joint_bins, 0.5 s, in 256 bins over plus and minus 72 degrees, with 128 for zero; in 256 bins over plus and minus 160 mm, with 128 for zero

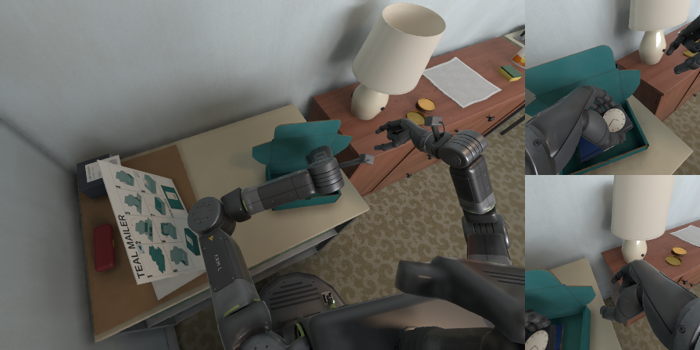R joints 42 49 -10 123 52 -87 77, 507 -258 1040, 30 57 -76, 88 -47 -1, 34, tips 15 13 124, 15 80 126, 6 44 74, -10 40 66, -22 39 59. L joints 76 15 -67 111 41 -88 90, 463 -90 984, 2 -41 -91, -100 2 -3, 52, tips 15 -12 125, 21 -80 125, 5 -78 125, -12 -76 122, -27 -75 109. Torso joints 255. Base. Camera 121 223 1629, 48 -13 -87, -20 -98 4

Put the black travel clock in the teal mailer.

128 128 128 128 128 128 128 89 128 128 128 128 128 128 128 128 128 128 128 128 128 128 128 116 125 115 115 113 145 125 100 128 128 128 128 128 128 128 128 128 128 128 128 128 128 128 128 128 128 128
